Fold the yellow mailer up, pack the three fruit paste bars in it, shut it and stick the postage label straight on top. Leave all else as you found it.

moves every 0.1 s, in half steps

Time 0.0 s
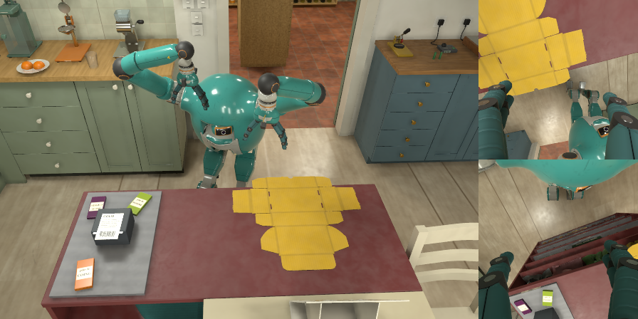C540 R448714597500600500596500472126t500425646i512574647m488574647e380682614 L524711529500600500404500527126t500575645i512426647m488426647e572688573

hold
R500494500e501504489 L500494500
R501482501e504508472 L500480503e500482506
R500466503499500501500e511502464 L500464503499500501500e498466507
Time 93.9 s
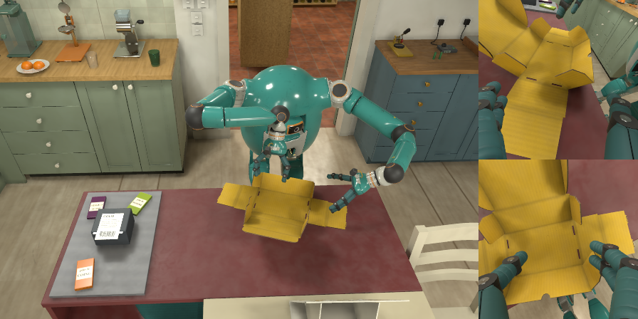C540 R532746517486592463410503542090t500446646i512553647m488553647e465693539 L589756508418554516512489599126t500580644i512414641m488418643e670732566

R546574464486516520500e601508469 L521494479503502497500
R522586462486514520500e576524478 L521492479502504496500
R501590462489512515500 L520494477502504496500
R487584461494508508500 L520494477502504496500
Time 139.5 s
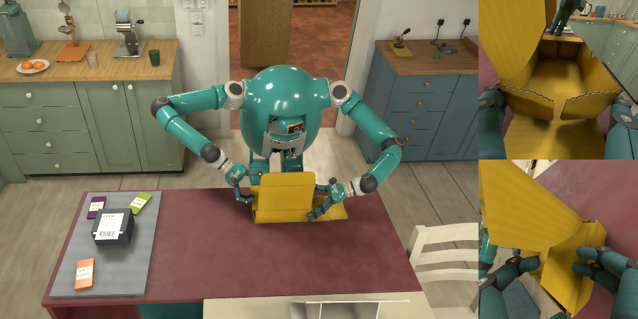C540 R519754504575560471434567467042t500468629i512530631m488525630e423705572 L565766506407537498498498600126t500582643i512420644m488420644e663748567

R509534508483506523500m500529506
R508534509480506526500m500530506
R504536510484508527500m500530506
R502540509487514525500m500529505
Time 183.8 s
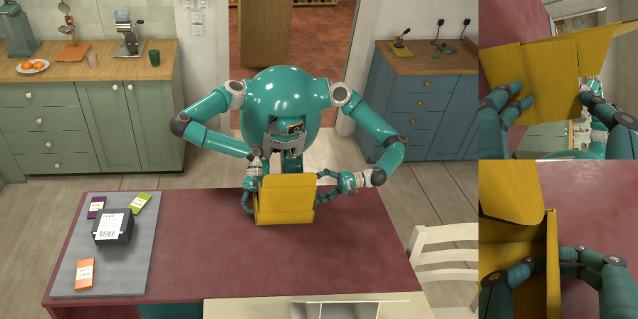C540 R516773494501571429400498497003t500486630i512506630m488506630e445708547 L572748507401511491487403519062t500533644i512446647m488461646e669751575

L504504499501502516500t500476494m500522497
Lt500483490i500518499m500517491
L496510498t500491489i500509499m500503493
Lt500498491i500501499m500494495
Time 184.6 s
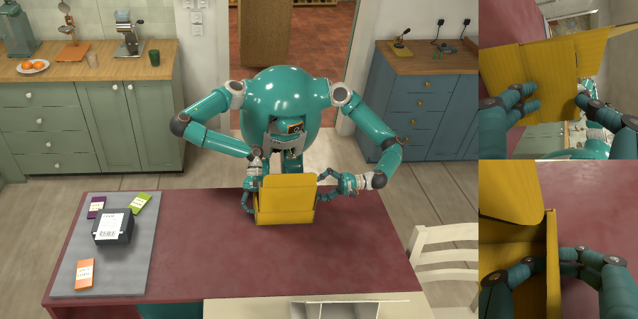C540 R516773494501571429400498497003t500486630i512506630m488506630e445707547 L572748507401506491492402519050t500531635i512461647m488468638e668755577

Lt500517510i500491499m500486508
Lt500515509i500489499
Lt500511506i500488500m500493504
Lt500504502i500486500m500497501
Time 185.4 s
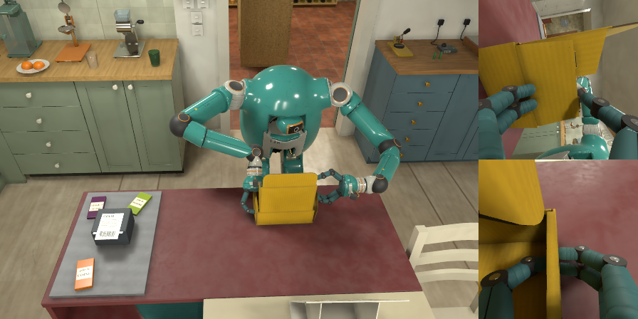C540 R516773494501571429400498497003t500486630i512506630m488506630e445707547 L574749507400498494501402520059t500539638i512463637m488464638e666758577

L503524497497500508500i500503497m500502497
L499528499496500501500t500498498i500501500m500500499
L499526496496500498500t500495503i500506499m500505500
L498516494496498493500t500487500i500512497m500511498
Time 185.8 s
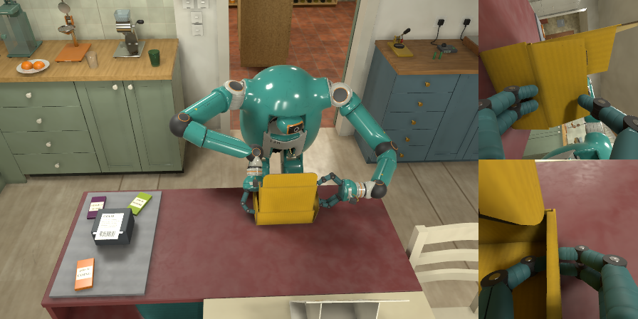C540 R516773494501571429400498497003t500486630i512506630m488506630e445707547 L574754507400497494501403523050t500534636i512467635m488467636e663762578

L495508494497496487500t500486498i500513496m500512496
L492500494497496479500t500489495m500510495
L489498494499494472500t500511499i500491502m500491501
L489498494496492469500t500516500i500486503m500489502
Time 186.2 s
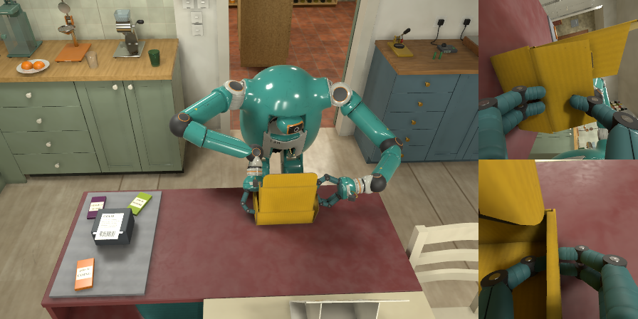C540 R516773494501571429400498497003t500486630i512506630m488506630e445707547 L572754505402514490484404525038t500528633i512473633m488472633e667756576

L490500495495490467500t500516501i500485503e528434483
L490500495494490466500t500510500i500494501e527428482
L488500495494490466500t500507500i500500499e520428480
L485504495494490466500t500505501i500502499e511430477
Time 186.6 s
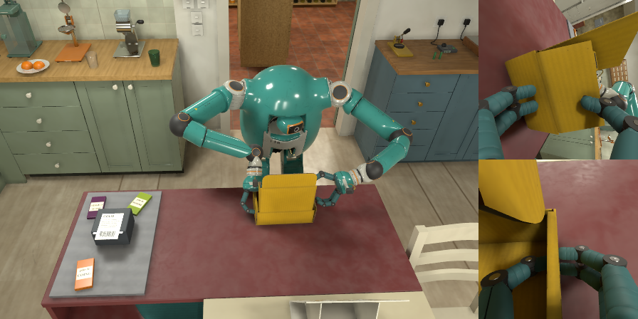C540 R516773494501571429400498497003t500486630i512506630m488506630e445707547 L570754505409537481459413527057t500539631i512464635m488465634e672742573

L483506493494488466500i500502500
L483508493491486465500t500502502
L485508495489486467500t500500502
L488510495488486465500t500499502
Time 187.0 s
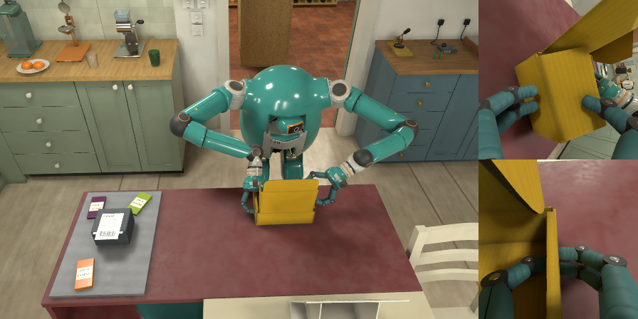C540 R516773494501571429400498497003t500486630i512506630m488506630e445707547 L568756503423556470437428528058t500540633i512465635m488465634e672728568

L489512494486486467500t500498502
L489514494485484468500t500497501
L489514494485484471500
L493508495488488481500t500497500
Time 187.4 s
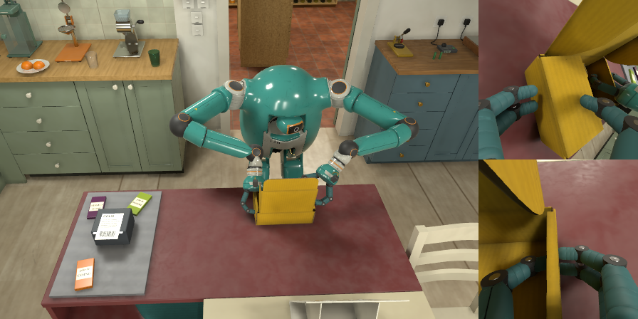C540 R516773494501571429400498497003t500486630i512506630m488506630e445707547 L566759502440567455420446527055t500538634i512465635m488465634e668722562

hold
L500502497
Lt500498499
hold
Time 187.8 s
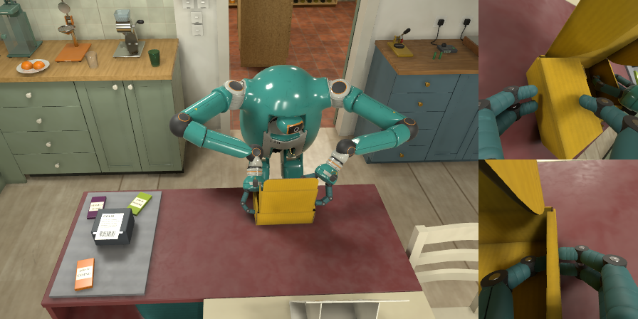C540 R516773494501571429400498497003t500486630i512506630m488506630e445707547 L566759502442567454419448527054t500536634i512465635m488465634e668722561

hold
hold
L500504497
hold
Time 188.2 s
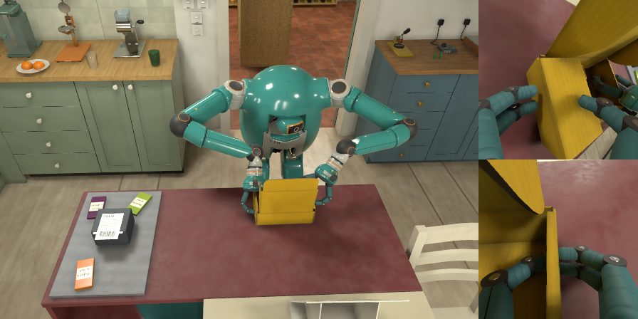C540 R516773494501571429400498497003t500486630i512506630m488506630e445707547 L566759502442567454419448527053t500536633i512465635m488465634e667722561

hold
hold
L494514490495492486500t500493496i500506496m500505496
L487526482490486474500t500490496i500510496
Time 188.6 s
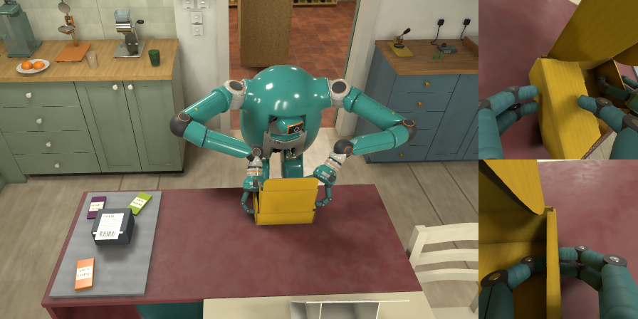C540 R516773494501571429400498497003t500486630i512506630m488506630e445707547 L566760501445569452416451526051t500534633i512466634m488466634e666722560

L485522484489484475500t500497499i500504496
L495516488490486482500t500505502i500497500m500504499
L499514493492488485500t500507503m500505500
L499516493491488484500t500501500i500503499m500502499
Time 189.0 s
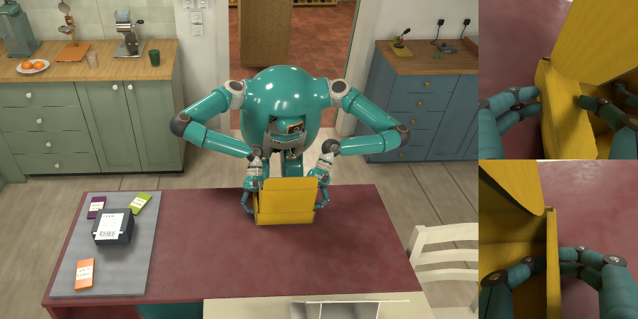C540 R516773494501571429400498497003t500486630i512506630m488506630e445707547 L564764498463572441407467519048t500535633i512468632m488473630e659724554

L498520491490486480500t500497499i500506498
L500526492490480474500t500495498
L503526492495478473500t500496498i500504499m500501500
L502526493500478476500m500502500
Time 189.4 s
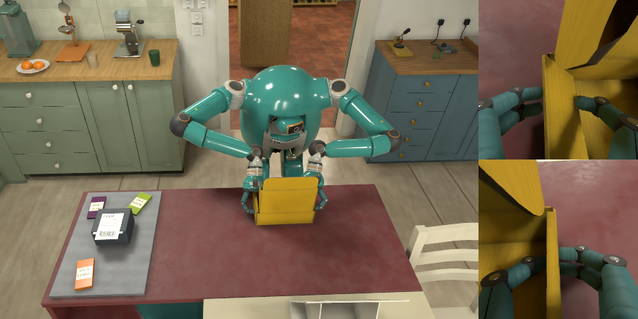C540 R516773494501571429400498497003t500486630i512506630m488506630e445707547 L565769497485573433401485507040t500531630i512474630m488473630e649726548

L502524496502484482500t500498499i500503500
L501522499503490489500t500495498i500505500m500505500
L503518500506496495500t500495498
L501516501509498498500t500494498i500505499m500505499
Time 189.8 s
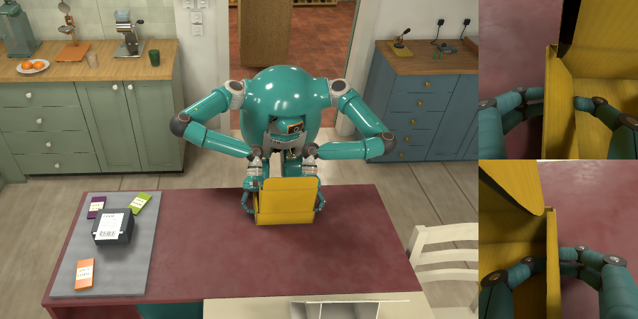C540 R516773494501571429400498497003t500486630i512506630m488506630e445707547 L565773497494576435400492500033t500528629i512478630m488477630e643727545

L500514500506498498500t500494499i500506499m500505499
Lt500495499i500506499m500505499
Lt500494499i500507499m500506499
L500510497t500496499i500506499m500505499
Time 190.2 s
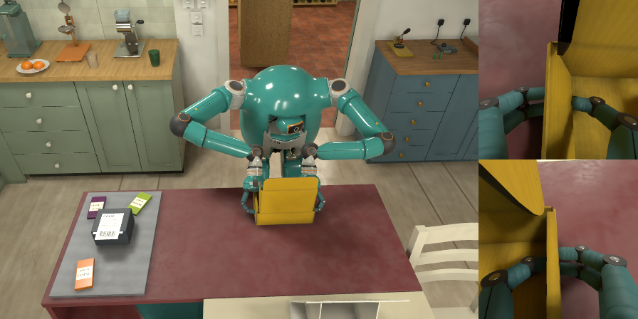C540 R516773494501571429400498497003t500486630i512506630m488506630e445707547 L566773497496577437400494499029t500525629i512479630m488479630e642727545

Lt500498499i500504499m500503499
Lt500499500i500503499m500502500
Li500504499
L497508497500500500500t500493498i500508497m500507498
L496506496t500492497i500510496m500508497
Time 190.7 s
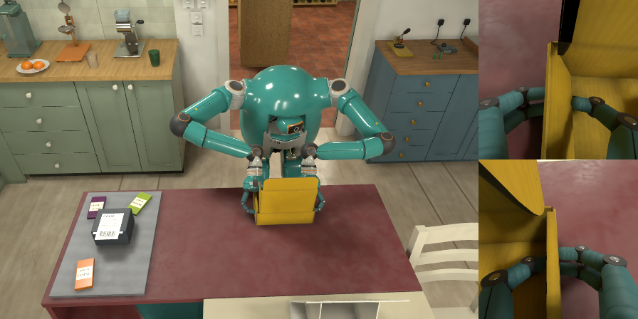C540 R516773494501571429400498497003t500486630i512506630m488506630e445707547 L566773497497578437400494498028t500525629i512479630m488479630e642727545

L498506494500500500500t500490496i500512496m500510496
L500506494500500500500t500490496m500511496
L502504496500500500500t500490495i500512495
L503504497t500490495
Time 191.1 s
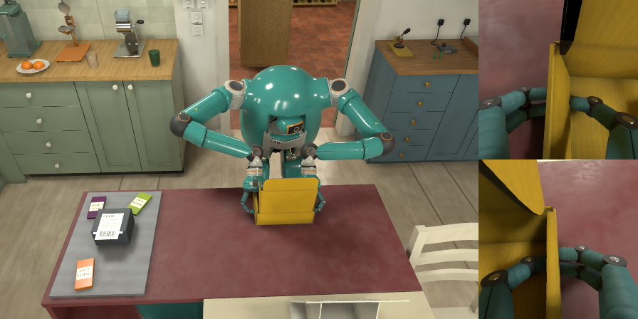C540 R516773494501571429400498497003t500486630i512506630m488506630e445708547 L566773497499578437400496497024t500522629i512482630m488482630e641727545

L503504497i500511495
L503504497500502500500t500487494i500513495m500511496
L506504498t500487493m500512495
L506502498499502501500t500487494i500513494m500512495
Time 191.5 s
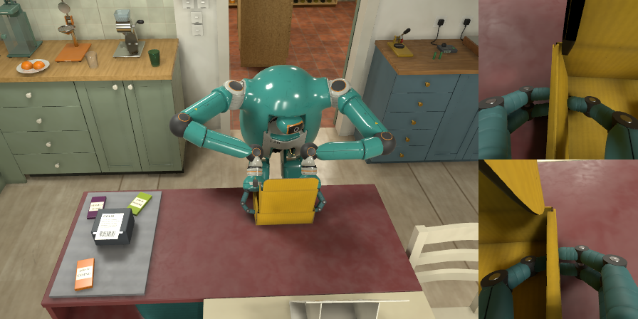C540 R516773494501571429400498497003t500486630i512506630m488506630e445707547 L567773497500578437400497496018t500520629i512485630m488485629e641726545

L504502499t500487494i500514494m500512495
L503502497499502501500t500486493m500512495
Lt500486492i500514493m500513494
Lt500485491i500515492m500513493
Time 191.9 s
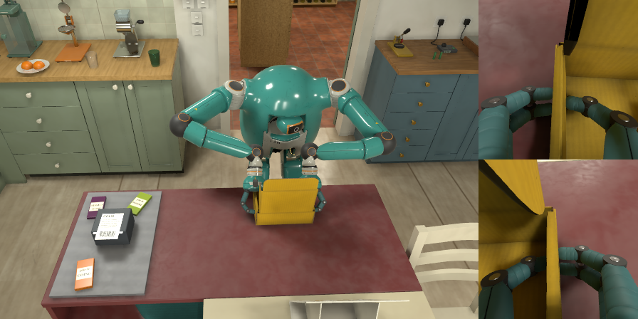C540 R516773494501571429400498497003t500486630i512506630m488506630e445707547 L568773497500578437400497496012t500517629i512487630m488487630e642726545

Lt500485491i500515492m500514493
L499502499
Lt500485490i500516492m500514493
hold
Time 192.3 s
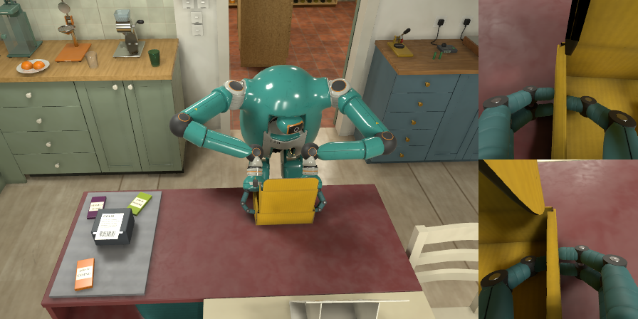C540 R516773494501571429400498497003t500486630i512506630m488506630e445707547 L568773497500578437400497496009t500515630i512489630m488489630e642726545

L496502498498508510500
L496502498498514518500
L494502500498512515500
L494502500
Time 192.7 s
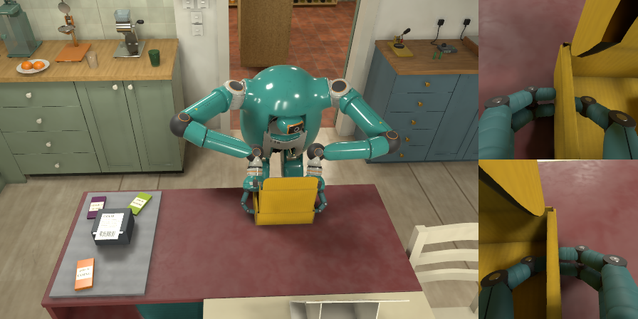C540 R516773494501571429400498497003t500486630i512506630m488506630e445707547 L568773497490577437401489502008t500515630i512490629m488489629e647727548

hold
hold
L493502498496498498500i500512493m500511494
L495502497492494494500t500490492i500510495m500508496
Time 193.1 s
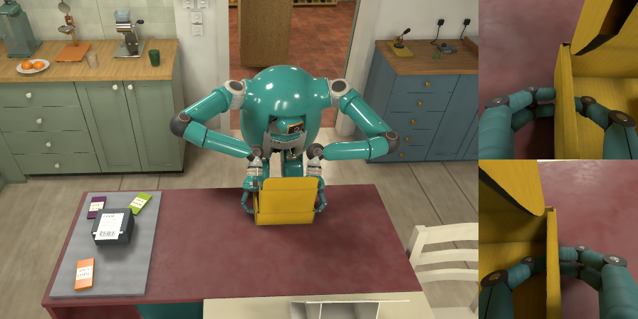C540 R516773494501571429400498497003t500486630i512506630m488506630e445707547 L568773497492576435400491501008t500515630i512490629m488490629e647727547

L495502497489492491500t500492494i500508497m500506498
L496502496489492491500t500494495i500506497m500505498
L495504494491494492500t500495496m500503499
L493508495491492492500t500496497i500504498
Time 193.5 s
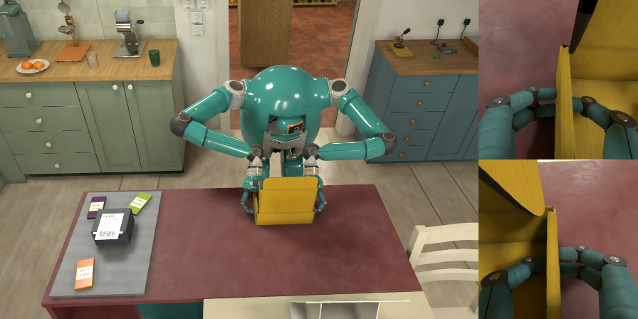C540 R516773494500570429400498497003t500486630i512507630m488506630e445708547 L569773496498573432400496498007t500515629i512491629m488491629e644728546

L493514495491492492500i500503499m500501500
L492518497491492492500t500494497i500504499m500503499
L492522497489490491500t500495498m500503500
L490524495491490490500
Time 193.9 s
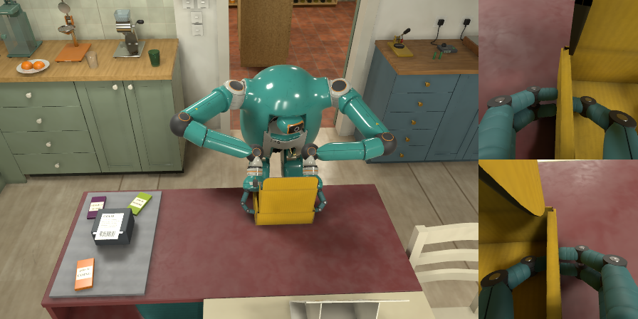C540 R516773494500570429400498497003t500486630i512507630m488507630e445707547 L569773496501571430400497496005t500515629i512493629m488492629e643728546

L490526495491490490500i500503499
hold
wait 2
L490520495t500498499i500502500m500501500
L490514495t500501500i500501500m500501500
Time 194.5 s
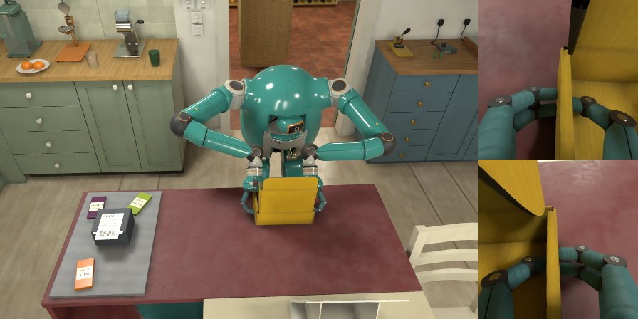C540 R516773494500571429400498497003t500486630i512507630m488507630e445708547 L569773496501572430400498497005t500515629i512492630m488492629e643728545

L492508494488492492500t500502500i500499500m500499500
L490504495489492494500t500503500i500497500m500497500
L492500497t500503500i500496500m500495500
L492496497493494495500t500507500i500490500m500490500
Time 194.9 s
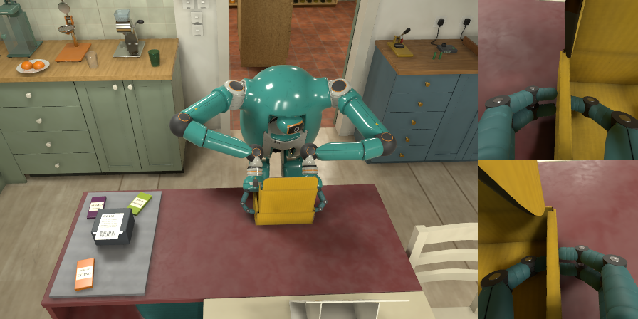C540 R515773494500571429400498497003t500486630i512506630m488506630e445708547 L569772496502570429400498496010t500518630i512491630m488490629e642728545

Lt500508501i500490501m500490501
Lt500507501i500492501
hold
Lt500502500i500498500
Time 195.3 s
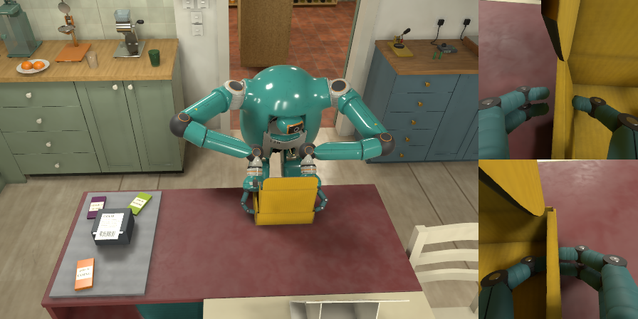C540 R515773494501571429400498497003t500486630i512506630m488506630e445708547 L568771495503569428400499495029t500527631i512481631m488480630e641728545

Lt500500499m500499500
Lt500499498i500499500
Lt500498498
hold
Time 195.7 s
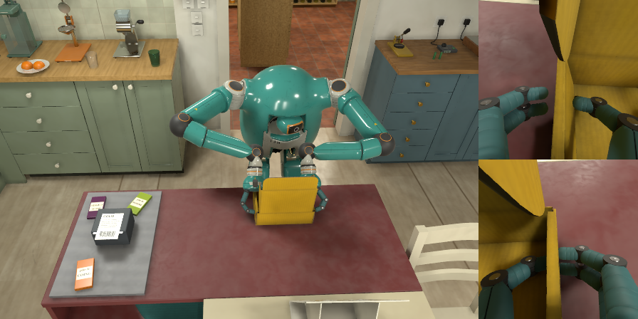C540 R515773494501571429400498497003t500486630i512506630m488506630e445707547 L568771495504569428400499494030t500527629i512479631m488479630e641728545

Lt500497499
Lt500498500i500504500m500504500
L497508500501500501500i500505500m500505500
Rt500517490m500485490 L496510501505502503500i500505500
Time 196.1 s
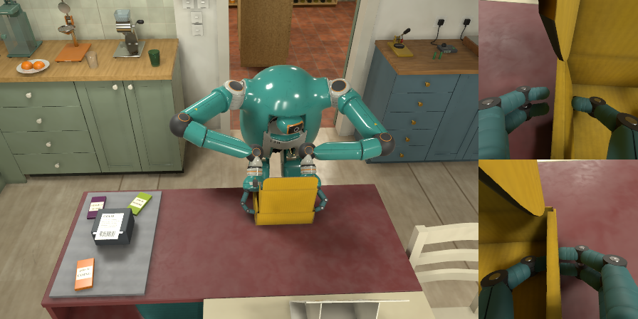C540 R515773494501571429400498497003t500486630i512506630m488506630e445707547 L568771495503569428400499495026t500525629i512482631m488482630e641728545

L494512500507504505500i500505500m500505501
L496512498507504505500i500505500m500505500
L499510499i500505500m500505500
L503508497t500495499i500502498m500502498
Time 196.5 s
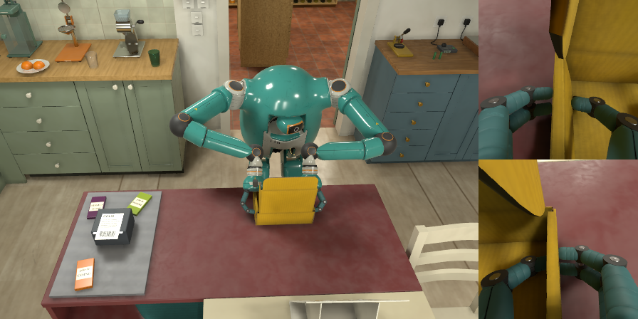C540 R516773494501570429400498497003t500486630i512507630m488507630e445707547 L567772496499573431400496498021t500525629i512486631m488486631e643728545

L503508497500500500500t500488496i500507496m500507496
L503508497t500482492i500512493m500512493
L503506500500502503500t500484491i500513492m500513492
L500504500t500488494i500514493m500514493
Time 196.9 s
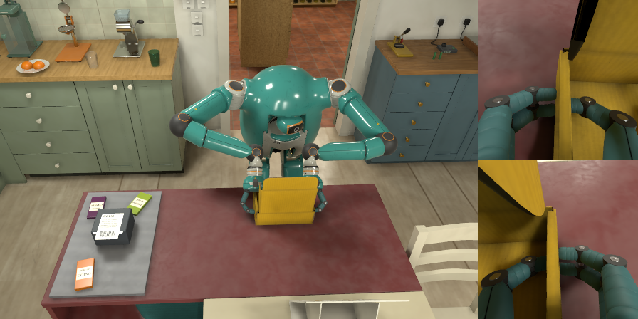C540 R516773494501571429400498497003t500486630i512506630m488507630e445707547 L569772495498573432400495498005t500513625i512491628m488491628e644728546

L499504501t500489496m500514494
Li500514494
Lt500489495i500514493m500514493
Lt500488494
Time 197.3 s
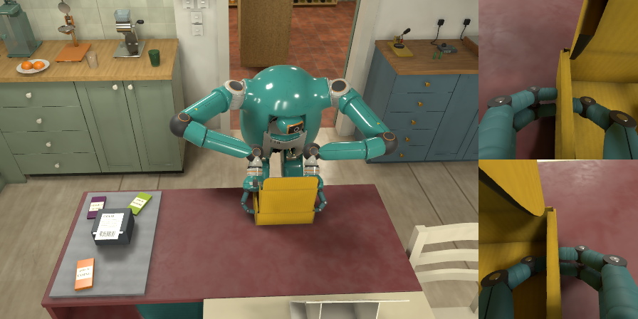C540 R516773494501571429400498497003t500486630i512506630m488506630e445707547 L569772496498573431400495498004t500513627i512492630m488492630e644728546

Li500513492m500513492
hold
L496506498500500500500t500490494i500511493m500511493
L497506497497498497500t500493497i500509495m500509495
L499506496493496495500t500495498i500507496m500507496
L499506496492494494500t500497499i500506497m500506497
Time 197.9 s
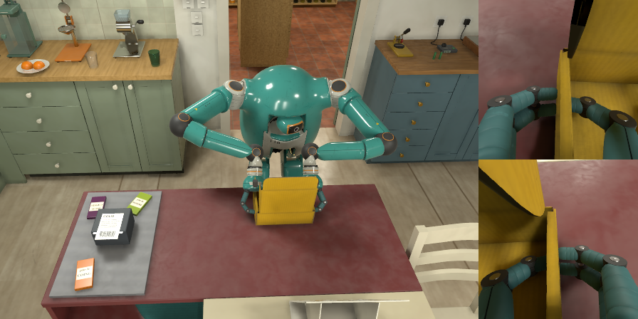C540 R516773494501570429400498497003t500486630i512506630m488506630e445707547 L569772496500571430400497497004t500514627i512492630m488492630e643728546

L500508494492494494500t500498500
L500512494492494494500i500504497m500504498
L499516496t500498500m500503498
L499522496495494494500i500503498e482506495
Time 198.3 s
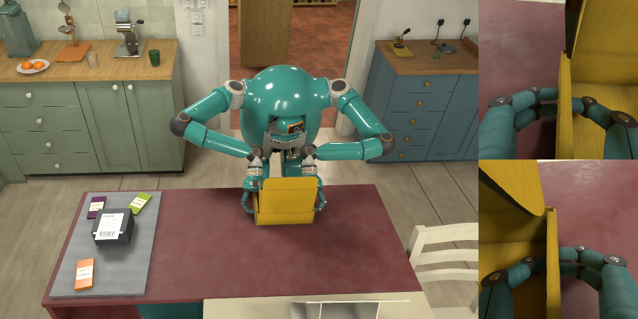C540 R516773494501570429400498497003t500486630i512506630m488507630e445707547 L569772496503570428400499495005t500515628i512493629m488493629e642728545

L499524496493492493500m500502499
L498528494492492494500t500497499i500502499
L498532494492492494500
Li500501499m500501499
